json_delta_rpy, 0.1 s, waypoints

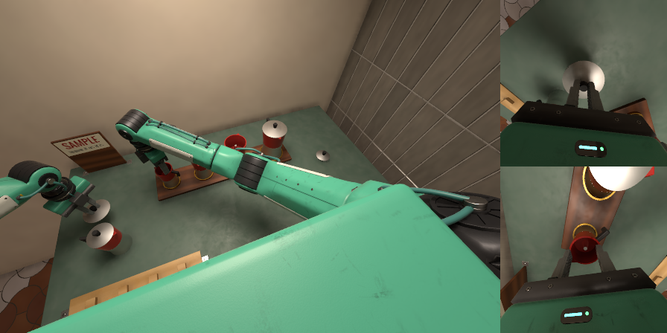R 625 137 125, 0 0 -100, -91 -42 0, 48. L 556 388 96, 0 -1 -100, 76 -65 1, 16. Base. Camera 123 -23 719, 53 -21 -82, -36 -93 0

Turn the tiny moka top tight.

{"right": {"position": {"x": -0.9, "y": -2.8, "z": -6.0}, "rotation": {"roll": -0.1, "pitch": 0.0, "yaw": -14.9}}, "left": {"position": {"x": 0.0, "y": -0.1, "z": -0.9}, "rotation": {"roll": 0.0, "pitch": 0.0, "yaw": 0.4}, "grip": 0.06}, "base": {"forward": 0.6, "left": 0.5, "turn_left": 0.0}}
